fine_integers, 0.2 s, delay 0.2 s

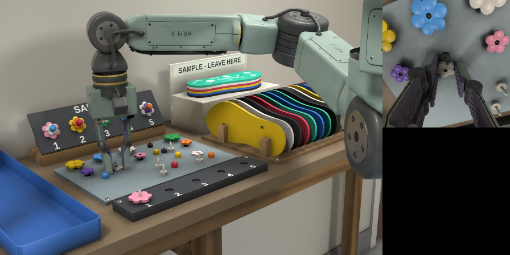R 709 148 18, 0 0 -100, -31 -95 0, 22. Base. Camera -98 581 357, 76 -58 -29, -61 -79 -3
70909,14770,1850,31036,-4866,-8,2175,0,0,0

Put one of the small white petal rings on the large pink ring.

69306,14488,3192,31037,-4857,-10,1611,3,-5,1
